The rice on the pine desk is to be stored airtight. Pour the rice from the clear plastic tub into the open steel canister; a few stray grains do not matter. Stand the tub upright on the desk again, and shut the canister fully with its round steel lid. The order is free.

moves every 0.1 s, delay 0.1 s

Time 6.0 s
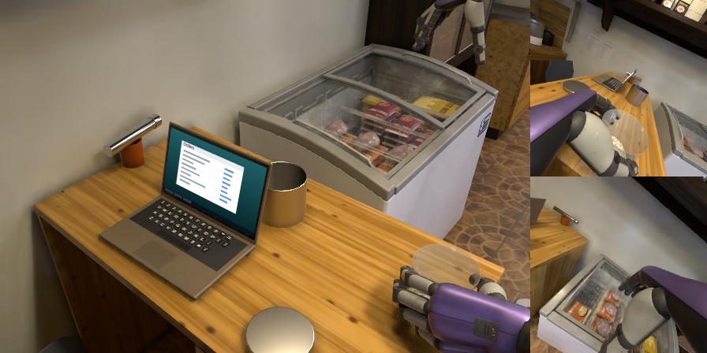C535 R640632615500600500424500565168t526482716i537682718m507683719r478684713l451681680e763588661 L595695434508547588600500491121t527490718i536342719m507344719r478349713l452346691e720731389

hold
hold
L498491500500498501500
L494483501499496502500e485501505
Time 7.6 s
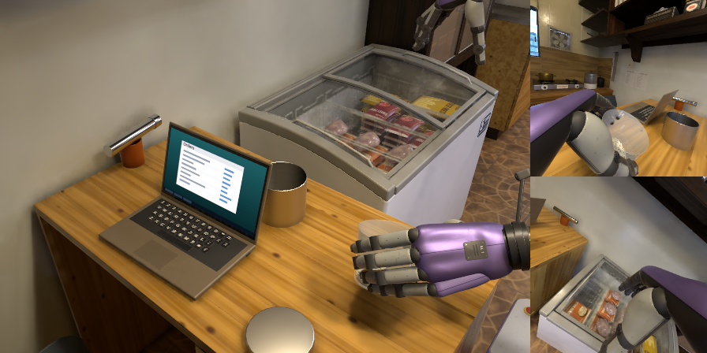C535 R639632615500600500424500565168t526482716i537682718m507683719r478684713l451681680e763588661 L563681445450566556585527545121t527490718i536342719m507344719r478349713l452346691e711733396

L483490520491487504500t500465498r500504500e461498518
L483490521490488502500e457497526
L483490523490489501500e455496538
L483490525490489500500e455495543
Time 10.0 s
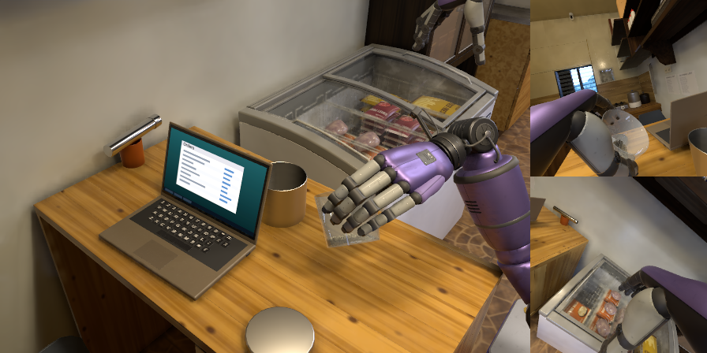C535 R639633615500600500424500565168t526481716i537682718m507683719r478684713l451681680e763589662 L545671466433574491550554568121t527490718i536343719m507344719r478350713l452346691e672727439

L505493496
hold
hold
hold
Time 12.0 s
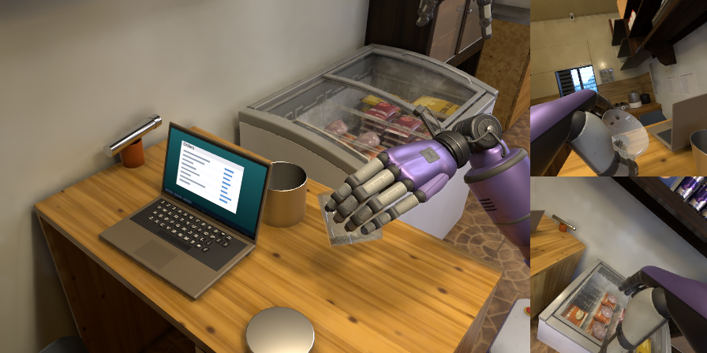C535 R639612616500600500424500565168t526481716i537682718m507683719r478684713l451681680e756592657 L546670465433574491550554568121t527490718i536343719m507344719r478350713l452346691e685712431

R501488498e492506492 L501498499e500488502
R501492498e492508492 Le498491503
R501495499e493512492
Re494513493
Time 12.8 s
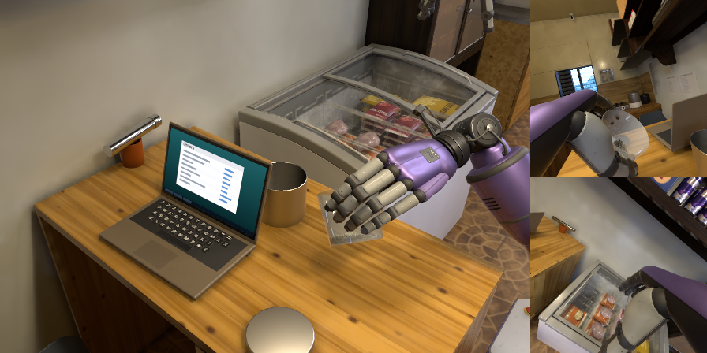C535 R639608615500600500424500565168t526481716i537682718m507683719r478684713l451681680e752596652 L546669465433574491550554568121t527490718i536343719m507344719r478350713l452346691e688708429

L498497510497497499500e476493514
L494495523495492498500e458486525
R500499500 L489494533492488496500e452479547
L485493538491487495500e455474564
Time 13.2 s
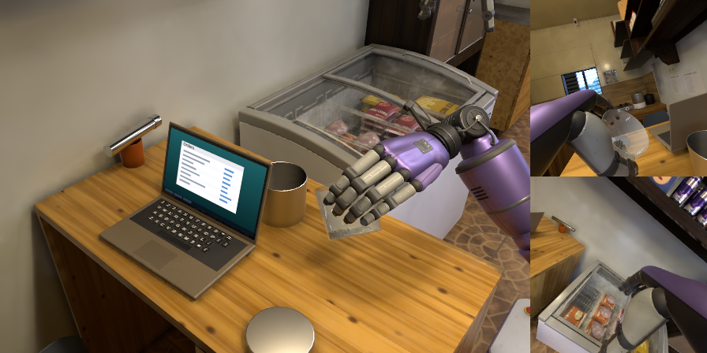C535 R640608615500600500424500565168t526481716i537682718m507683719r478684713l451681680e752596652 L544668471435574482545557569121t527490718i536343719m507344719r478350713l452346691e681705432

L483493541491487493500e458468571
L482492541492488492500
L482492539493490492500e470461569
L482494535494491493500e474460563
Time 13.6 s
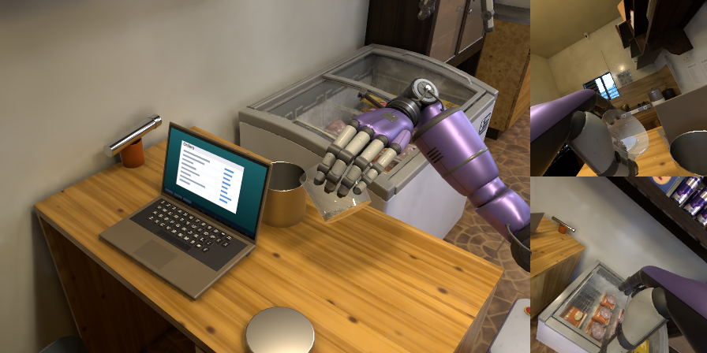C535 R639608615500600500424499565168t526481716i537682718m507683719r478684713l451681680e752596652 L537666487448573456533564569121t527490718i536343719m507344719r478350713l452346691e664693459

R502499498 L483494531495492493500
L484493527495493493500
L485492524496495493500
L486493520497496493500
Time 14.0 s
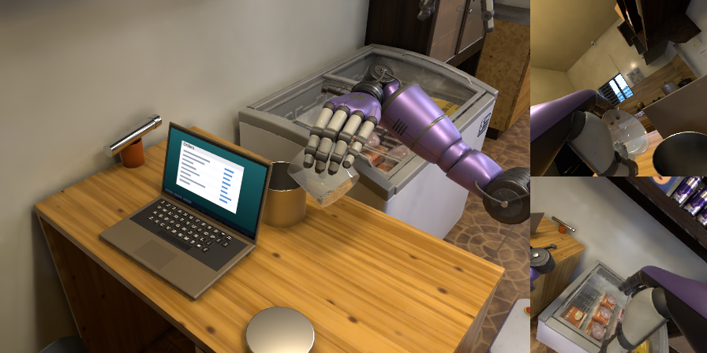C535 R640608615499600500424499565168t526481716i537682718m507683719r478684713l451681680e752596652 L530664499465571438526570566121t527490718i536343719m507344719r478350713l452346691e652675483

R501499499 L487494517498496493500
L492495510500499495500
hold
hold
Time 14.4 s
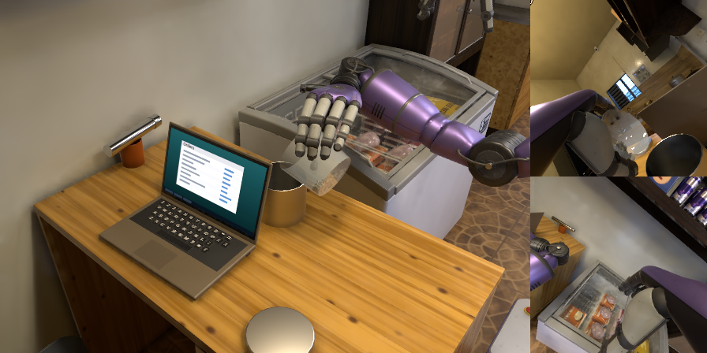C535 R639608616500600500424500565168t526481716i537682718m507683719r478684713l451681680e752596652 L526662505477569431526572564121t527490718i536343719m507344719r478350713l452346691e643656495

hold
hold
hold
hold
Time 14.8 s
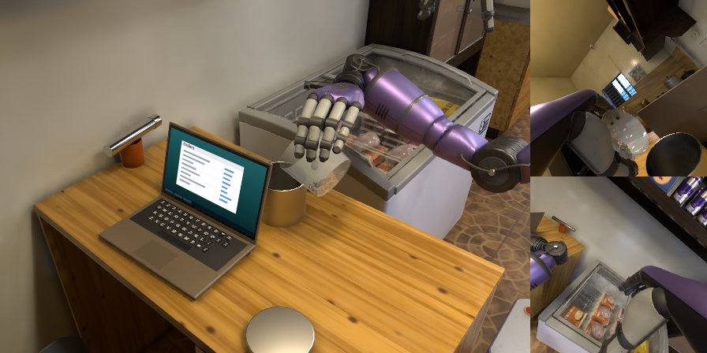C535 R639608616500600500424500565168t526481716i537682718m507683719r478684713l451681680e752596652 L526663505474571434528570565121t527490718i536343719m507344719r478350713l452346691e645659494

hold
hold
Lt501464498m501512499r499504500
hold
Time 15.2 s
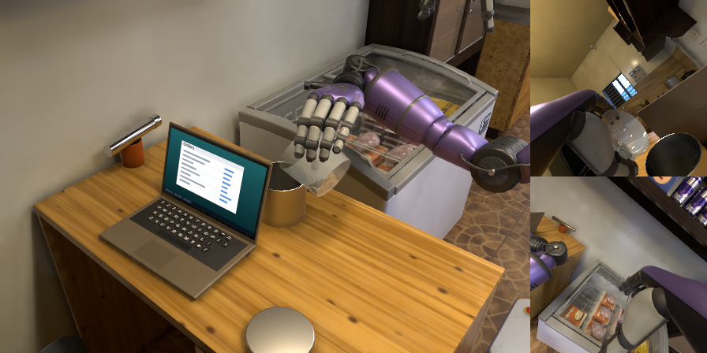C535 R639608615500600500424500565168t526481716i537682718m507683719r478684713l451681680e752596652 L526662505474571434528571565121t527490718i536343719m507344719r478350713l452346691e645659494

hold
hold
hold
L499497501496500495500
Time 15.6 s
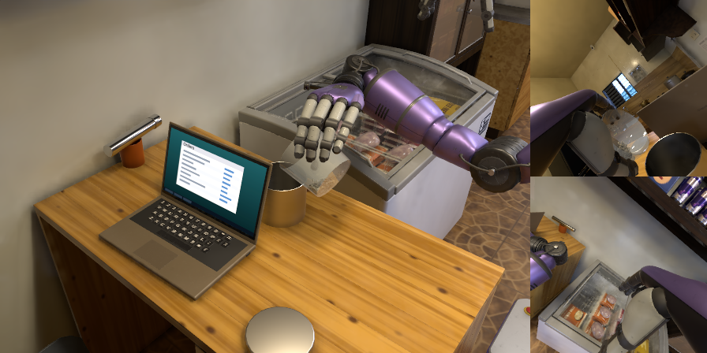C535 R639608615500600500424500565168t526481716i537682718m507683719r478684713l451681680e752596652 L526662505474571434528571565121t527490718i536343719m507344719r478350713l452346691e645659494

L496497504492501491500
L493497505489502489500
L492497505489504488500
L491495504489505488500
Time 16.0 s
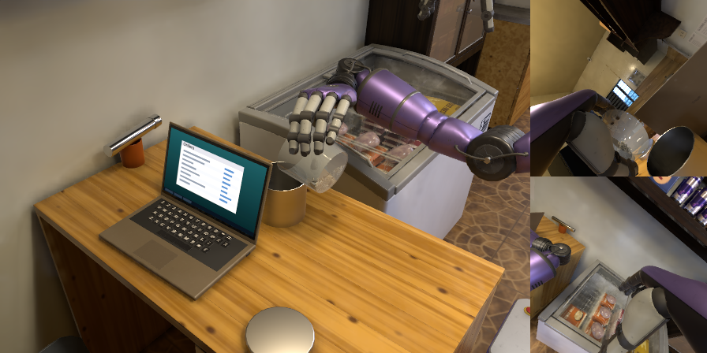C535 R639608616500600500424500565168t526481716i537682718m507683719r478684713l451681680e752596652 L524662507483564425539575554121t527490718i536343719m507344719r478350713l452346691e642653497

L492494504489507488500
L493495504491508489500
L495497503492507491500
L495497502493506494500
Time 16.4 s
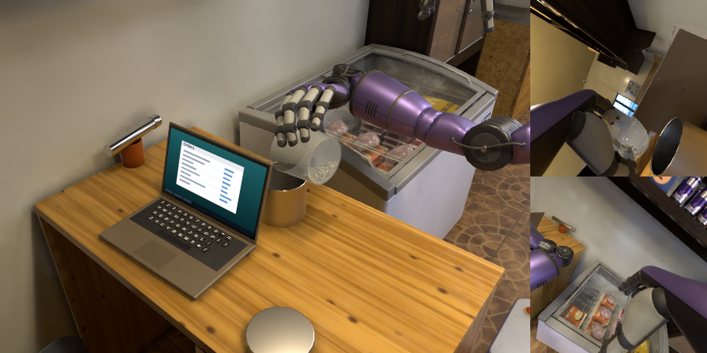C535 R640608615500600500424500565168t526481716i537682718m507683719r478684713l451681680e752596652 L520659509488551415557574536121t527490718i536343719m507344719r478350713l452346691e639647499

L496498502494506495500
L497498502495506495500
L498498502495506496500
L498498502494505496500
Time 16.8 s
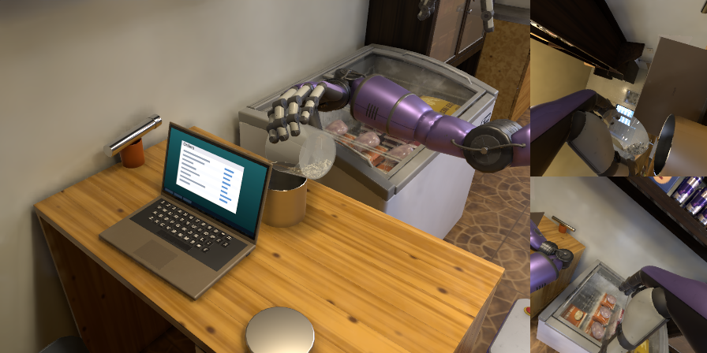C535 R639608615500600500424500565168t526481716i537682718m507683719r478684713l451681680e752596652 L517659511486543411566571524121t527490718i537343719m507344719r478350713l452346691e640649497

L497499503493505496500t501463498i500523500m500513499r501505500l500501500
L497499504493505496500
L498499504494505496500
L498498503494505496500
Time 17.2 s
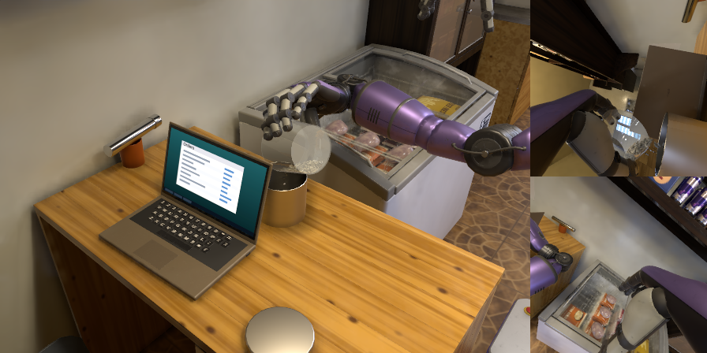C535 R639608615500600500424500565168t526481716i537682718m507683719r478684713l451681680e752596652 L515659513483535408572568512121t528490718i537343719m507344719r478350713l452347691e640651496

L498499503494506496500
L499500503494506497500
L499500503494505497500
L499500503495504498500
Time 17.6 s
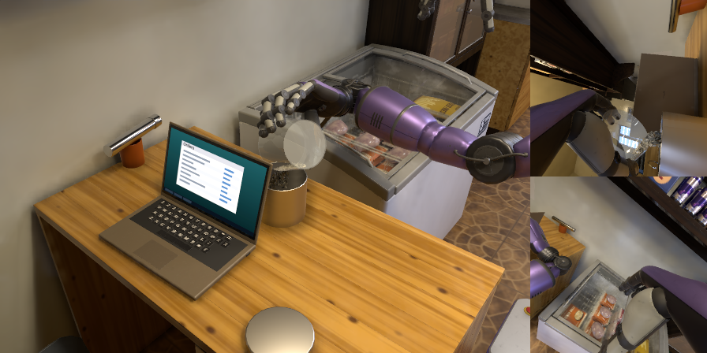C535 R639608615500600500424500565168t526481716i537682718m507683719r478684713l451681680e752596652 L513659515478528407576564502121t528490718i537343719m507344719r478350713l452347691e641655494

L500500502496504499500
hold
L502498498500501500500
L502498498500500500500
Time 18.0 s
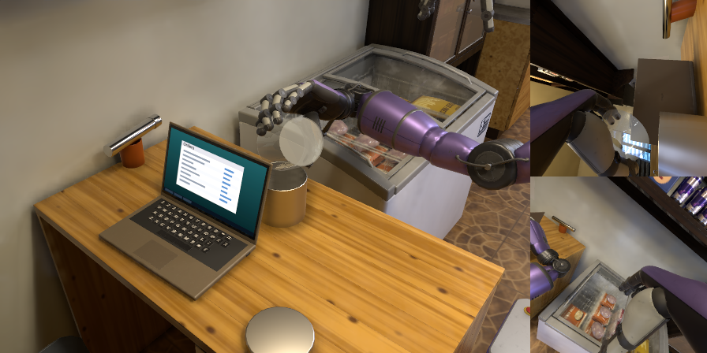C535 R639608615500600500424500565168t526481716i537682718m507683719r478684713l451681680e752596652 L512659516475524406578563495121t528490718i537343719m507344719r478350713l452347691e642658492

hold
hold
hold
hold
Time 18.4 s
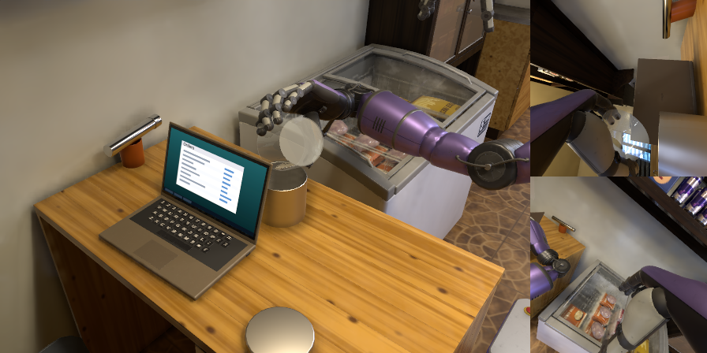C535 R639608615500600500424500565168t526481716i537682718m507683719r478684713l451681680e752596652 L512659516475524406578563495121t528490718i537343719m507344719r478350713l452347691e642658492

hold
hold
L503497494504497502500
L506496490509494505500
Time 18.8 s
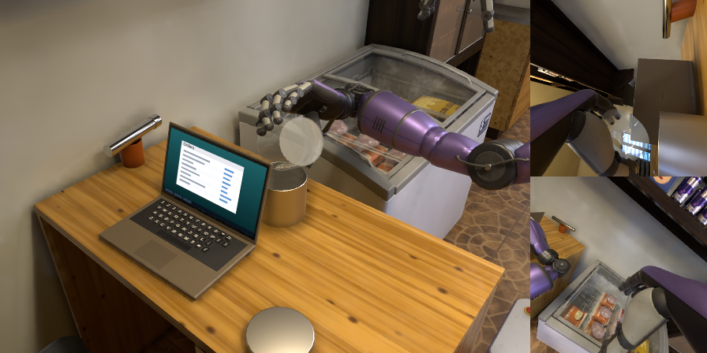C535 R639608615500600500424500565168t526481716i537682718m507683719r478684713l451681680e752596652 L512659516476526406577564498121t528490718i537343719m507344719r478350713l452347691e642657493

L508494488513492507500
L510494487514490508500
L512495487515489510500
L513496487516489512500
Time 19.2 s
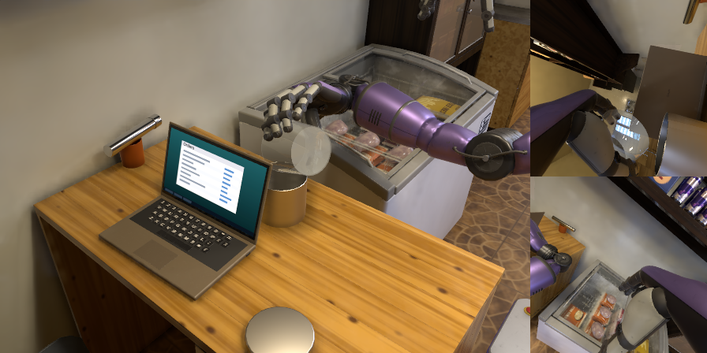C535 R640608615500600500424500565168t526481716i537682718m507683719r478684713l451681680e752596652 L516660511484540410569570518121t528490718i537343719m507344719r478350713l452347691e641653495

L514494489517490513500
L515491491517491514500
L515490493517492515500
L514490493517493516500
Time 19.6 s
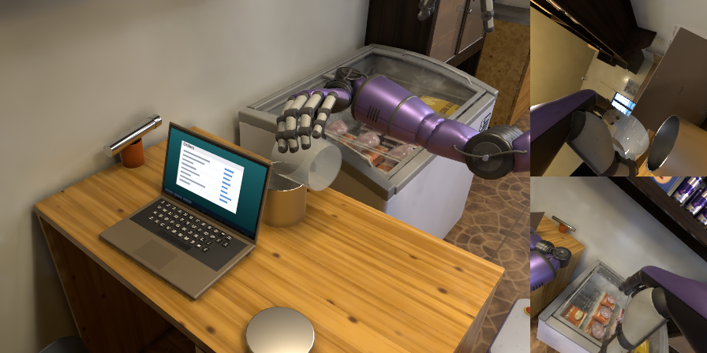C535 R639608615500600500424500565168t526481716i537682718m507683719r478684713l451681680e752596652 L522663507486558420550574544121t528490718i537343719m507344719r478350713l452347691e640652496

L513491493517494517500
L513492491515496517500
L513495486511500513500
L512499481506504508500
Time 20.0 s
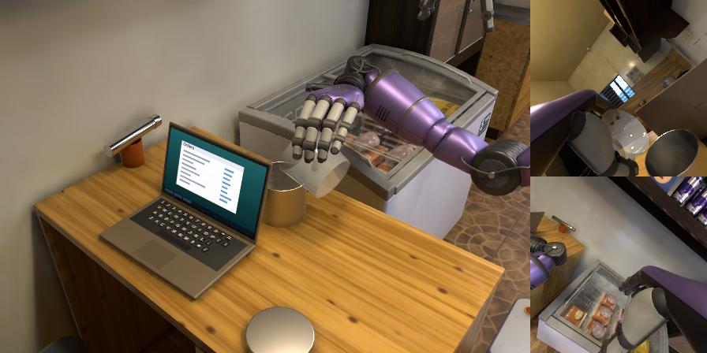C535 R639608616500600500424500565168t526481716i537682718m507683719r478684713l451681680e751596652 L527663504471573438530569566121t528490718i537343719m507344719r478350713l452347691e647665490

L511504478503505505500
L512506477503505505500
L513505474504507506500
L515505470504508506500
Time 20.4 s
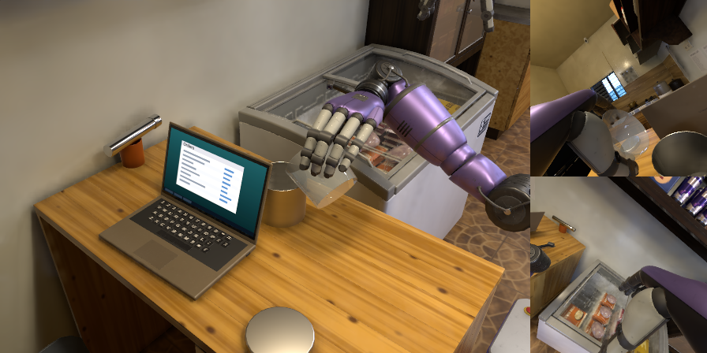C535 R639608616500600500424500565168t526481716i537682718m507683719r478684713l451681680e751596652 L530665496459575449533565569121t528490718i537343719m507344719r478350713l452347691e653677479

L516506467505509506500e517529459
L515507465506510506500e518528452
L516508463507511506500e523527450
L516508463508511505500e527524450
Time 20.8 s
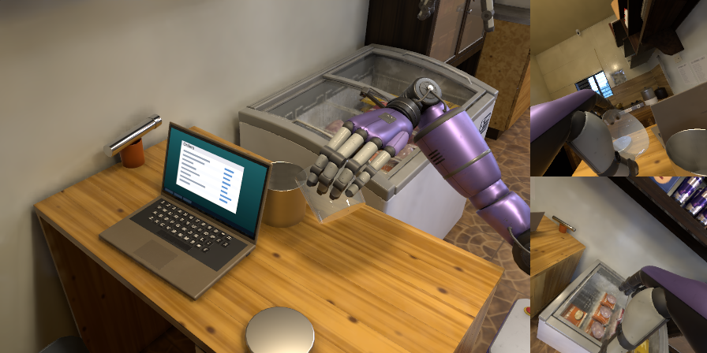C535 R639608615500600500424500565168t526481716i537682718m507683719r478684713l451681680e752596652 L537668481443577471543558569121t528490718i537343719m507344719r478350713l452347691e668697451

L517508463508511505500e528520450
L517508464508511505500e529517449
L517509465508511504500e535515454
L517509466509512503500e544514466
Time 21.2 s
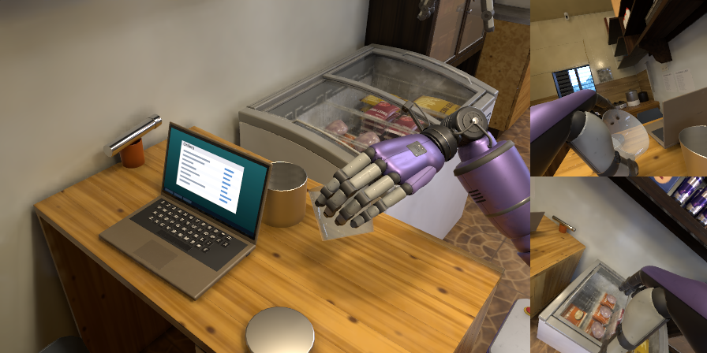C535 R640608615500600500424500565168t526481716i537682718m507683719r478684713l451681680e752596652 L542672470435576494554552566121t528490718i537343719m507344719r478350713l452347691e680705430

L517509467510512503500e545510465
L518509467510511503500e541505460
L518509468509511502500e543503467
L518510470509512501500e541500470
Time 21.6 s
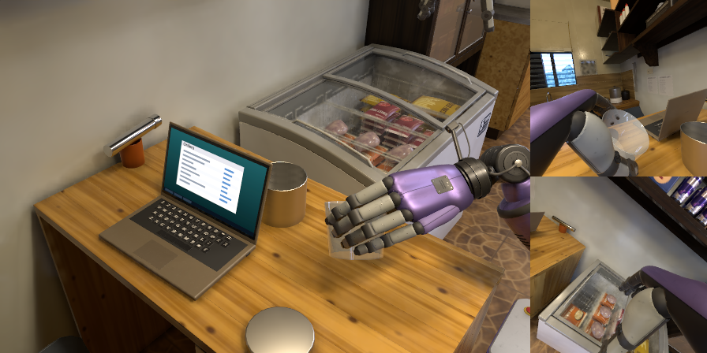C535 R639608615500600500424500565168t526481716i537682718m507683719r478684713l451681680e752596652 L551676457437573525570541558121t528490718i537343719m507344719r478350713l452347691e707709402

L518510471510511501500e538496469
L519509473510511500500e533491463
L519509475510511499500e527485456
L519509477509511498500e520480452
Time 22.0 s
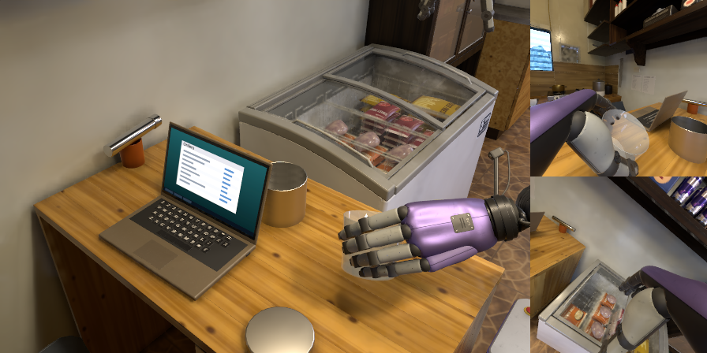C535 R639608615500600500424500565168t526481716i537682718m507683719r478684713l451681680e752596652 L559679450445569548582532548121t528490718i537343719m507344719r478350713l452347691e721705384

L520510479509511498500e518475451
L520510481509511497500e516476460
L520510483509511496500e512480472
L520510485508511496500e506476469
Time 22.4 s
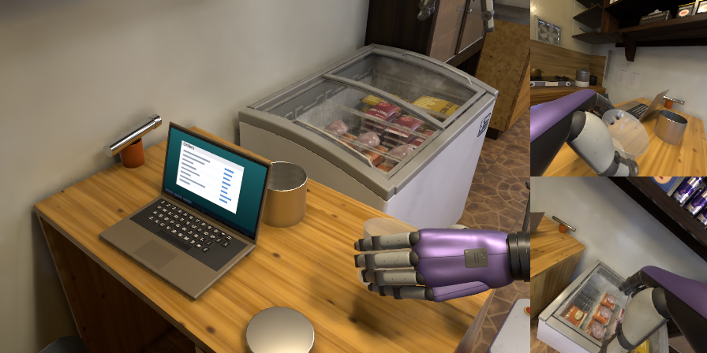C535 R639608615500600500424500565168t526481716i537682718m507683719r478684713l451681680e752596652 L568682443460562567591522534121t528490718i537343719m507344719r478350713l452347691e733690357

L520511485507510496500e500469462
L520510486506510495500e496471468
L520510488505510495500e493478478
L519509490505511495500e490478479
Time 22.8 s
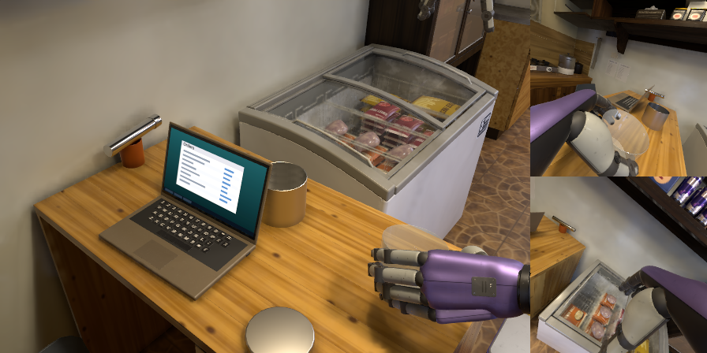C535 R639608615500600500424500565168t526481716i537682718m507683719r478684713l451681680e752596652 L578685439477556580597513519121t528490718i537343719m507344719r478350713l452347691e739673337

L520512490505511495500e489485486
L520512489505511494500e491502500
L521513490504511494500e489509505
L520514492504511495500e486506502
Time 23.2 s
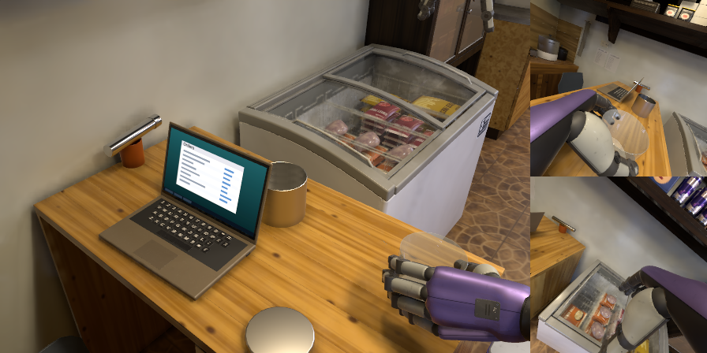C535 R639608615500600500424500565168t526481716i537682718m507683719r478684713l451681680e752596652 L589689436498549587600504500121t528490718i537343719m507344719r478350713l452347691e742666332

L516516494503509495500
L510516496501506497500
L505514498
L502508499
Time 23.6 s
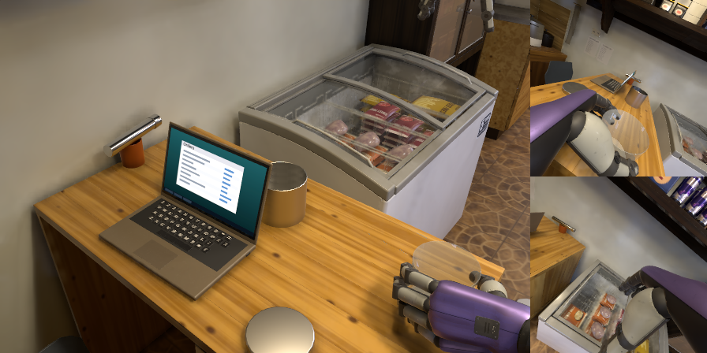C535 R639608615500600500424500565168t526481716i537682718m507683719r478684713l451681680e752596652 L594694434508546588600501490121t528490718i537343719m507344719r478350713l452347691e741668333

hold
hold
hold
hold
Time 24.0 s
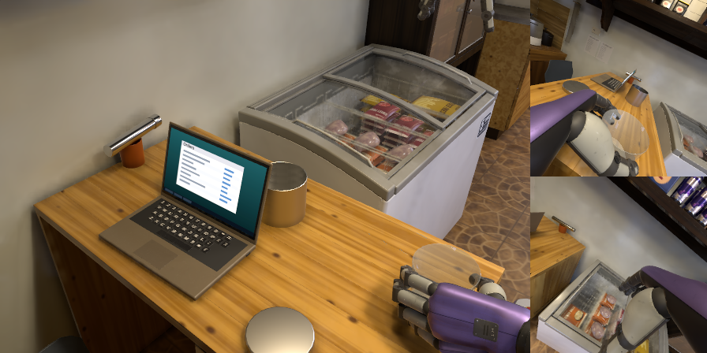C535 R639608615500600500424500565168t526481716i537682718m507683719r478684713l451681680e752596652 L594695434508547588600501491121t528490718i537343719m507344719r478350713l452347691e741668333

Lt500475499i500515500m500508499r500503500
L501499498t500494500i500503500m500502500r500501500
Lt500501500i500499500m500499500r500499500l500499500
Lt500502500i500497500m500497500r500497500l500497500
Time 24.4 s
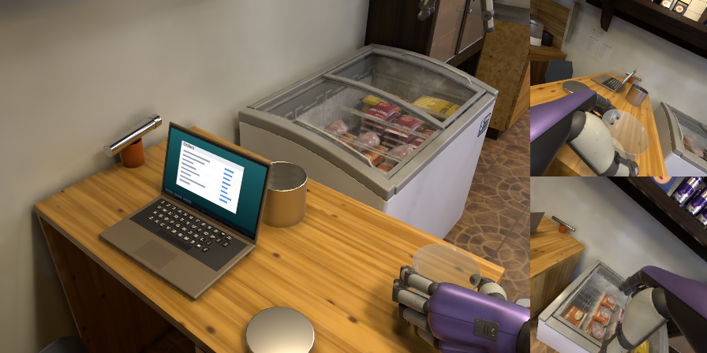C535 R639608615500600500424500565168t526481716i537682718m507683719r478684713l451681680e752596652 L594695434508547588600501491124t528493718i537342719m507343719r478349713l452347691e741668333

Lt500502500i500497500m500496500r500496500l501500501
L501499498t500505500i500495500m500495500r500493500l500496499
L500495489t500514500i500488500m500488500r500482500l500485494
L498490478t500517500i500487501m500481500r500481499l499477490
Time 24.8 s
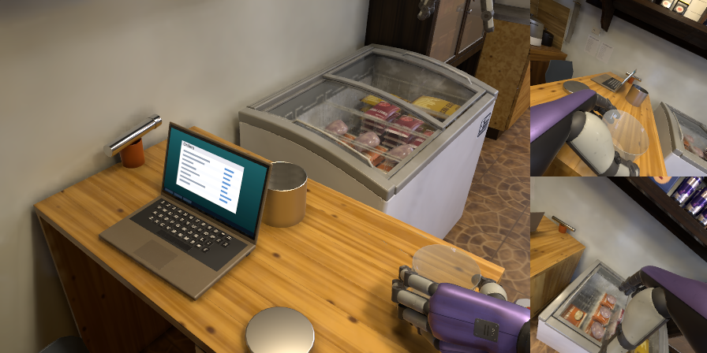C535 R639608615500600500424500565168t526481716i537682718m507683719r478684713l451681680e752596652 L595695434508547588600500490133t527497718i537337719m507338719r478343713l452343691e741668333

L496484468t500516499i500484499m500481500r500482499
L493481462t499511499r500488500l499488494
L483479460498502500500r500491500
L472479463496504501500r500495500e454482481
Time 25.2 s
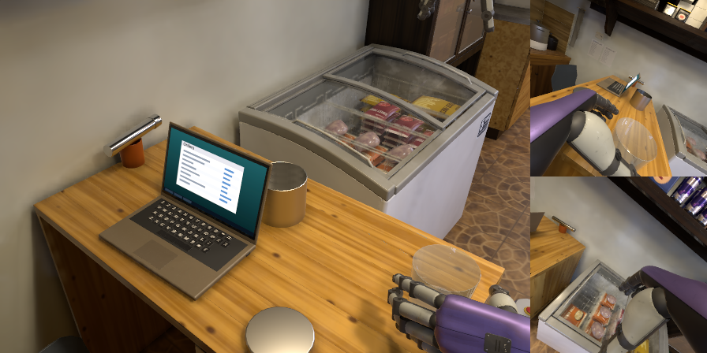C535 R640608615500600500424500565168t526481716i537682718m507683719r478684713l451681680e752596652 L592688419507548588600501491168t527517716i537318718m507318719r478320713l452323682e742665331

L463482473491506503500t500501500
L458486484486507505500
L459490494484507506500
L462493500483506507500
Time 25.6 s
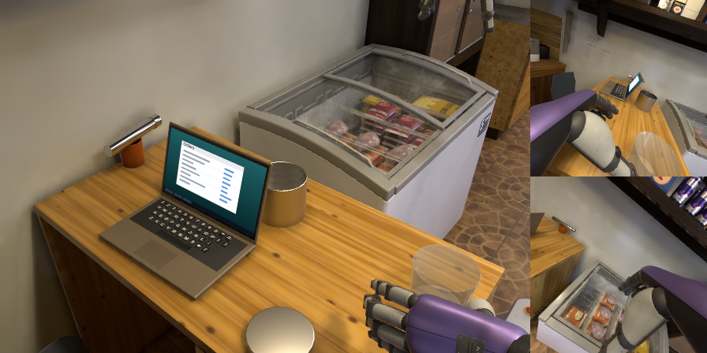C535 R639608615500600500424500565168t526481716i537682718m507683719r478684713l451681680e752596652 L575682409513560579598504481168t526519716i537318718m507317719r478316713l451320680e723657324

L464495503482505507500e441465488
L464496504482505508500e442463491
L465497504483506508500e443464495
L465497504483505508500
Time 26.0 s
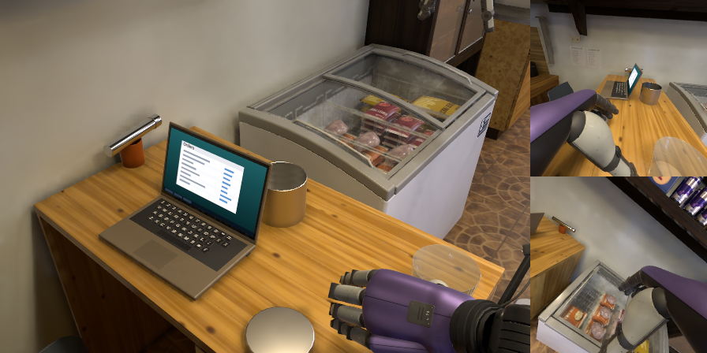C535 R640608615499600500424499565168t526481716i537682718m507683719r478684713l451681680e752596652 L560682409515578560595506468168t526519716i537318718m507317719r478316713l451320680e700644319

L465496504483505508500
L465496505483505509500
L466496505483506509500
L466497505483506509500e449459510
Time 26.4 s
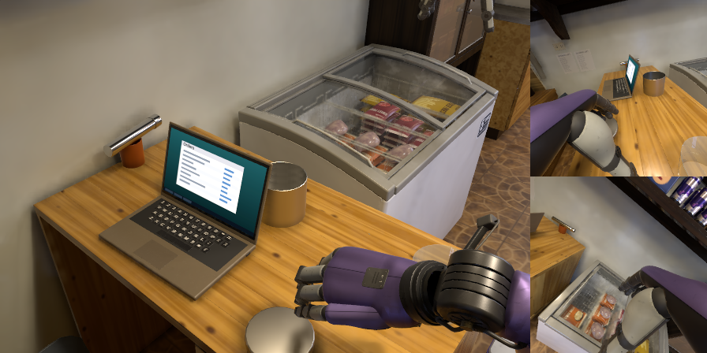C535 R639608615499600500424500565168t526481716i537682718m507683719r478684713l451681680e752596652 L544682410513592538590505457168t526519716i537318718m507317719r478316713l451320680e680631319

L465498505484505509500e451457512
L465499505484506509500e452455515
L462500504485506509500
L457502505486505509500
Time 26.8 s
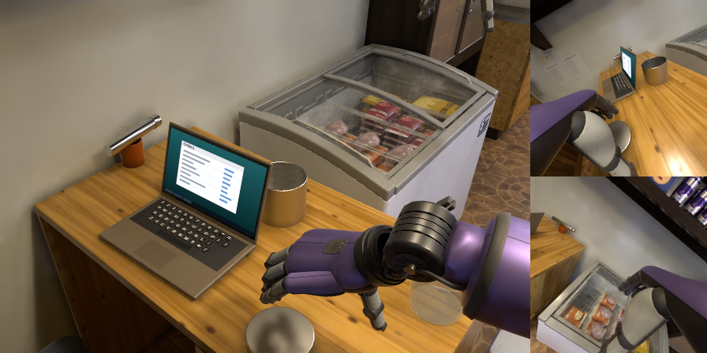C535 R640608615499600500424500565168t526481716i537682718m507683719r478684713l451681680e752596652 L527682410508599514584501446168t526519716i537318718m507317719r478316713l451320680e661615323

L456510504490503508500
L460517502494501506500
L474523498
L488524496500498506500
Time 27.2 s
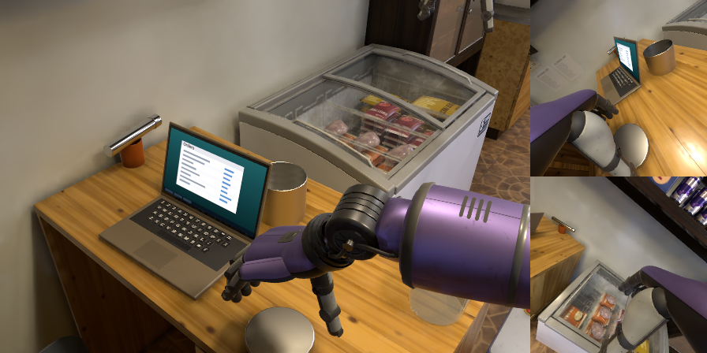C535 R639608616499600500424499565168t526481716i537682718m507683719r478684713l451681680e752596653 L509689412505600500580496440168t526519716i537318718m507317719r478316713l451320680e641596334

L498517495
L501505497
L502499499
hold
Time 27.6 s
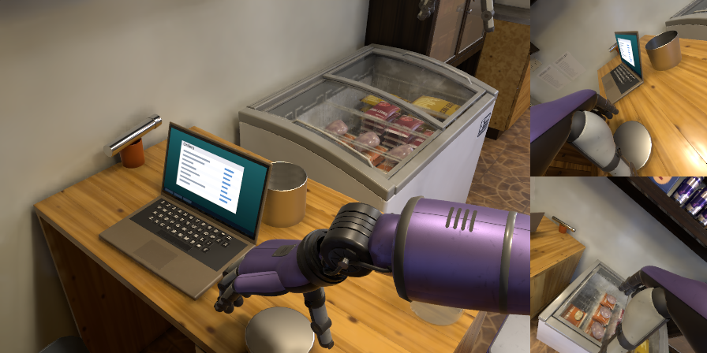C535 R639608615500600500424500565168t526481716i537682718m507683719r478684713l451681680e752596652 L506695411501600500581499442168t526519716i537318718m507317719r478316713l451320680e639593336

hold
hold
hold
hold
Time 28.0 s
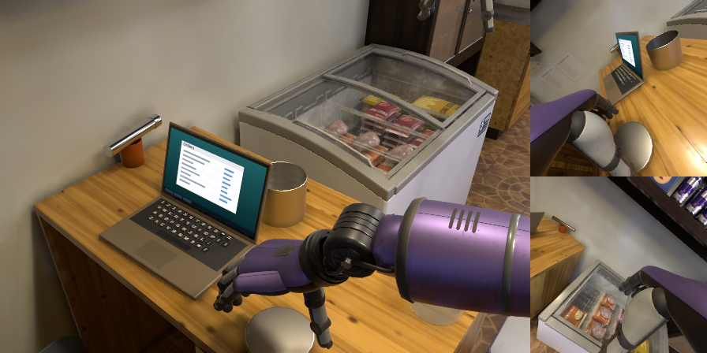C535 R639608615500600500424500565168t526481716i537682718m507683719r478684713l451681680e752596652 L506695411500600500581500442168t526519716i537318718m507317719r478316713l451320680e640595335

hold
hold
hold
hold
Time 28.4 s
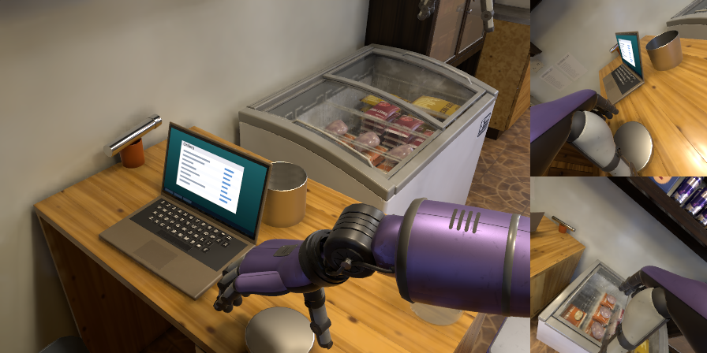C535 R639608615500600500424500565168t526481716i537682718m507683719r478684713l451681680e752596652 L506695411500600500581500442168t526519716i537318718m507317719r478316713l451320680e640595335

hold
hold
hold
hold
